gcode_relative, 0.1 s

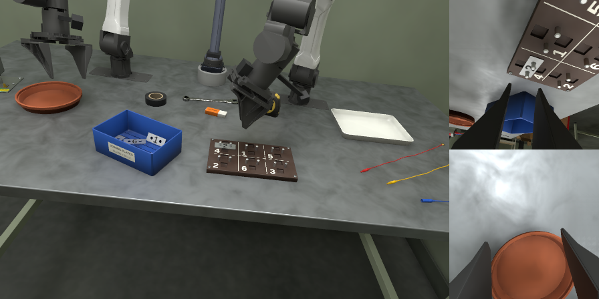R 345 -308 910, 32 6 -94, 80 -54 24, 75. L 389 134 880, 9 -49 -87, 97 24 -4, 28. Camera 1008 119 1228, -82 -3 -58, -12 99 11

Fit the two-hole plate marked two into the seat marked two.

T2 G91 G1 X1.1 Y-5.5 Z-1.4 A0.2 B-0.5 C-2.2 S27.6
